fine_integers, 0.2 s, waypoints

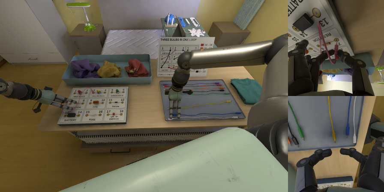R 427 -307 77, -4 3 -100, -96 27 5, 19, tips 0 -19 129, 23 101 131, 0 17 131, -23 101 131. L 661 332 93, 28 -36 -89, 76 65 -2, 4, tips 0 12 144, 23 -78 145, 0 -10 146, -23 -79 145. Base. Head -19 54. Camera 125 -23 686, 55 -19 -81, -32 -95 0
42743,-30713,7721,18881,-24913,-845,1863,0,-1924,12921,2303,10062,13101,0,1710,13065,-2303,10054,13106,66106,33230,9272,11207,24606,-3037,406,0,1168,14415,2303,-7789,14494,0,-1008,14587,-2303,-7918,14490,0,0,0,-3229,9443

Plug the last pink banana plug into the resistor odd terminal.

42408,-31104,6350,19097,-24670,-669,1907,0,-1951,12924,2303,10264,12941,0,1717,13058,-2303,10285,12883,66118,33223,9315,11204,24601,-3044,0,0,-971,13298,2303,-7797,14488,0,2257,12564,-2303,-7937,14480,10,-2,4,-3213,9442
